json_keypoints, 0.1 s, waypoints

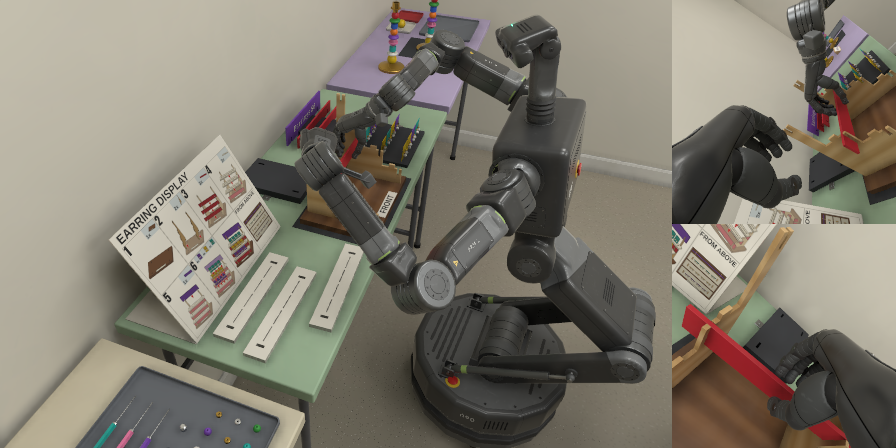R 507 123 165, 7 3 -100, 97 25 8, 24, tips 15 27 125, 21 66 126, 4 66 125, -12 67 122, -28 68 109. L 468 364 293, 46 -33 -83, -19 87 -45, 30, tips 15 -24 125, 21 -69 125, 4 -69 125, -12 -69 121, -28 -72 109. Base. Camera -24 1233 977, 34 -67 -66, -89 -46 0
{"right": {"points": [498.0, 119.7, 284.4, 485.5, 117.7, 163.0, 528.0, 128.5, 166.4], "thumb": [14.6, 27.3, 124.5], "index": [21.3, 66.4, 125.6], "middle": [4.0, 66.2, 125.5], "ring": [-12.3, 66.8, 121.6], "little": [-27.8, 68.3, 109.3]}, "left": {"points": [412.8, 403.7, 392.3, 463.0, 386.0, 281.9, 472.8, 342.6, 304.5], "thumb": [14.8, -24.4, 124.5], "index": [21.2, -69.3, 125.2], "middle": [3.9, -69.4, 125.4], "ring": [-12.0, -69.4, 121.4], "little": [-27.6, -71.9, 109.0]}, "base": [0.0, 0.0, 0.000]}

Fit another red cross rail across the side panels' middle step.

{"right": {"points": [502.6, 110.8, 304.2, 489.9, 108.8, 182.9, 532.7, 119.7, 186.3], "thumb": [14.6, 27.0, 124.6], "middle": [4.0, 66.1, 125.5], "ring": [-12.3, 67.1, 121.7], "little": [-27.7, 68.8, 109.4]}, "left": {"points": [412.6, 403.4, 391.9, 463.5, 386.5, 281.6, 472.7, 342.8, 304.0], "thumb": [15.1, -24.0, 124.5], "index": [21.1, -69.4, 125.2], "middle": [4.0, -69.4, 125.4], "ring": [-12.0, -69.5, 121.5], "little": [-27.6, -72.1, 109.0]}, "base": [-0.1, 0.5, 0.000]}
